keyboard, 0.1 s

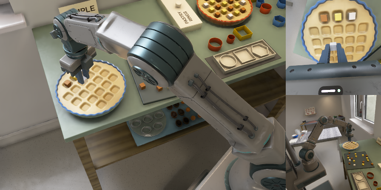R -192 738 602, 0 100 0, 55 0 83, 16. Camera 829, 0 81 58, 100 -1 0

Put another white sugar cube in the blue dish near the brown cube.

> a14 f3 s8 x2
